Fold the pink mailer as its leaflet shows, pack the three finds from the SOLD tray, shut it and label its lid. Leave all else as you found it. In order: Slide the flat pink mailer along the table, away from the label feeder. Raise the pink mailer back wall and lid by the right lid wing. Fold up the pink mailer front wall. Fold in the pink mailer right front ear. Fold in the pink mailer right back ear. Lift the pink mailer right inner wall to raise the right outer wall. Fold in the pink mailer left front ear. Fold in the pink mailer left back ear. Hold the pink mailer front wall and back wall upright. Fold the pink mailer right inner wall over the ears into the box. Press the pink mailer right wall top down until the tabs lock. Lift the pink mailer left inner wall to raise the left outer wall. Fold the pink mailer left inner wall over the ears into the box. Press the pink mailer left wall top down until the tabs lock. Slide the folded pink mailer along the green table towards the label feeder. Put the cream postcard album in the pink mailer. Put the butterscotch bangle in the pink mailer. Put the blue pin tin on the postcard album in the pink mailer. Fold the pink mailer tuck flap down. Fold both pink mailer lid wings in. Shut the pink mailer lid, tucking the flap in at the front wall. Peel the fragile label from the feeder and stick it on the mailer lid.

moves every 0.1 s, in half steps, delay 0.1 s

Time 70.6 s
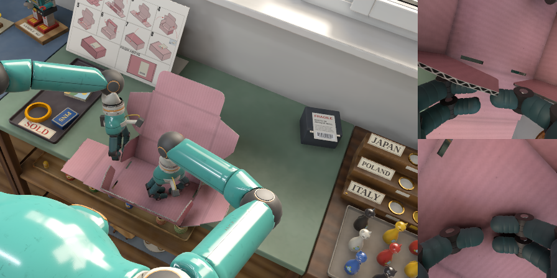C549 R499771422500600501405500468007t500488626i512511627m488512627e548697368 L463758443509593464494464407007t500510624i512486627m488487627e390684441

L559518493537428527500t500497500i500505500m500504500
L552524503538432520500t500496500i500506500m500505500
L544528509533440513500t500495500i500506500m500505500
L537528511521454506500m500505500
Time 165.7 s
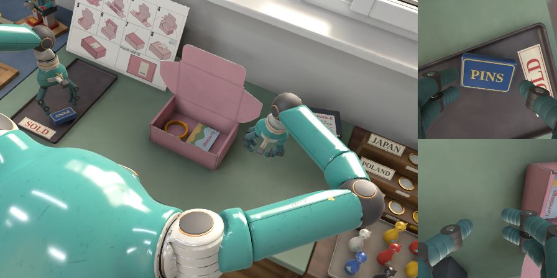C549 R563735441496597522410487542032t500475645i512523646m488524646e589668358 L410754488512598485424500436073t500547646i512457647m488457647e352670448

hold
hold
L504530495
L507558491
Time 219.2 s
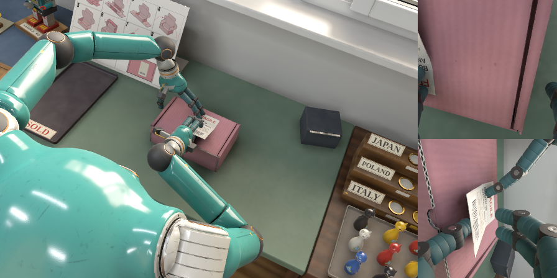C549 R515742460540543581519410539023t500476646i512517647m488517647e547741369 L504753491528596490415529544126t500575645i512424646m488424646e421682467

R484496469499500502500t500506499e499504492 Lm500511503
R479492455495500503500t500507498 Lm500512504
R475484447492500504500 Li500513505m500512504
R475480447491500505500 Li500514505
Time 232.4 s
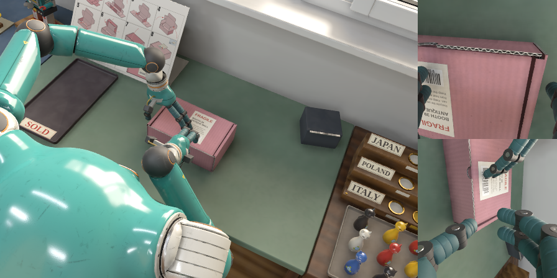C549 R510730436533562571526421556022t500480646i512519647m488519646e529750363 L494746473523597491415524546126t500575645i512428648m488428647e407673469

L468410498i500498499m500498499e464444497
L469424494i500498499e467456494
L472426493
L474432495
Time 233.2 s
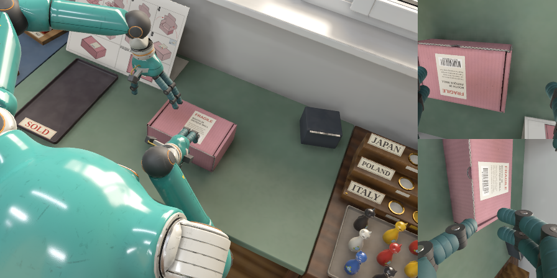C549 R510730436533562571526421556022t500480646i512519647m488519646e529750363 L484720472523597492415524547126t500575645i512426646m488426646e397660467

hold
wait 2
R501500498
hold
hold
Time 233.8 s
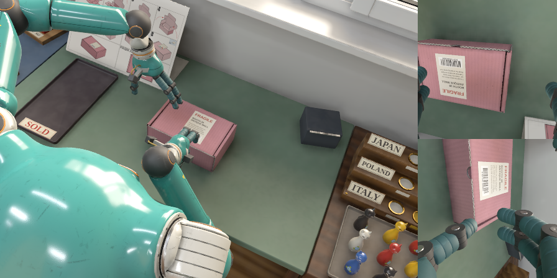C549 R510730436533562571526421556022t500480646i512519647m488519646e529750363 L485720472523597491415524547126t500575645i512426646m488426646e397660467

hold
Rt500492500i500508500m500508500 L469500516
Rt500485500i500515500m500515500 L436500533
L422500540
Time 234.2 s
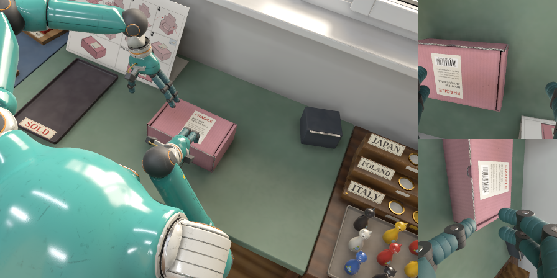C549 R511730436533562571526421556034t500473646i512525647m488525646e529750363 L478720475523597491415524547126t500575645i512426646m488426646e391660466

L423502539e441494484
R500500500 L426500539
L433500536
L457502522
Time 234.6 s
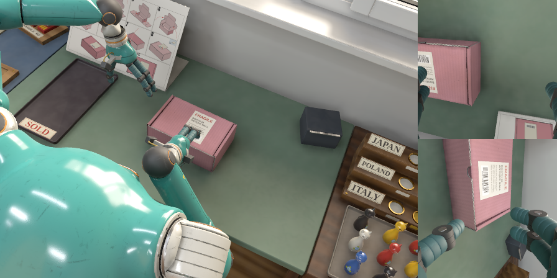C549 R511730436533562571526421556051t500465646i512534647m488533646e529750363 L462720484523597491415524547126t500575645i512426646m488426646e379660463

hold
L500500500
hold
hold
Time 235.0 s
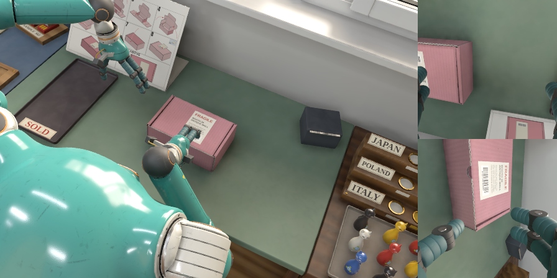C549 R511730436533562571526421556051t500465646i512534647m488534646e529750363 L460720485523597491415524547126t500575645i512426646m488426646e377660462

hold
hold
hold
hold
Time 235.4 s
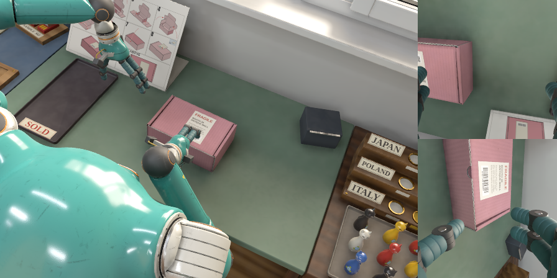C549 R510730436533562571526421556051t500465646i512534647m488534646e529750363 L460720485523597491415524547126t500575645i512426646m488426646e378660462

hold
hold
hold
hold
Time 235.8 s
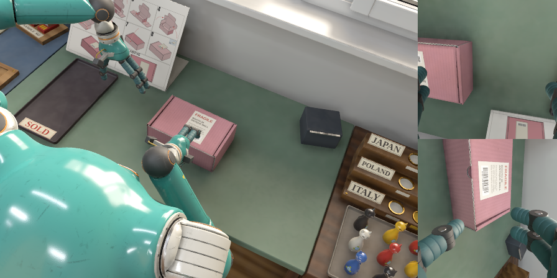C549 R510730436533562571526421556051t500465646i512534647m488534646e529750363 L460720485523597491415524547126t500575645i512426646m488426646e378660462

done
